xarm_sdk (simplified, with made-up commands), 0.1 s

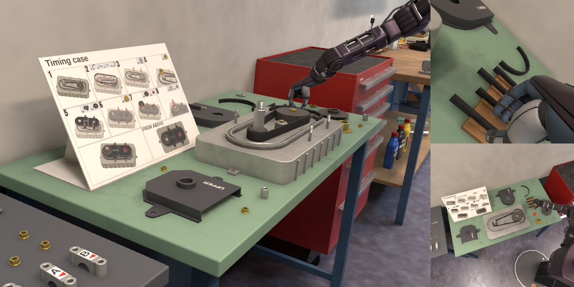R 348 -544 41, 0 0 -100, 72 -70 0, 18, tips 13 24 105, 20 55 105, 5 55 105, -8 34 55, -18 33 50. Base. Camera 1012 963 455, -23 -91 -33, -97 22 7
arm.set_servo_cartesian([347.6, -544.4, 41.3, 180.0, 0.1, 46.0])
arm.set_gripper_position(187)
arm.move_thumb(12.8, 24.2, 104.8)
arm.move_index(19.8, 54.5, 105.0)
arm.move_middle(5.2, 54.6, 105.3)
arm.move_ring(-8.1, 34.1, 55.0)
arm.move_little(-17.8, 32.6, 49.6)
base.move(0.0, 0.0, 0.0)

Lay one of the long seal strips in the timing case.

arm.set_servo_cartesian([347.6, -543.4, 27.7, 180.1, 0.4, 45.9])
arm.move_thumb(12.8, 24.4, 104.8)
arm.move_index(20.2, 54.9, 104.8)
arm.move_middle(5.1, 54.6, 105.7)
arm.move_ring(-8.9, 34.1, 55.9)
arm.move_little(-17.5, 32.6, 50.3)
base.move(0.3, 0.0, 0.0)
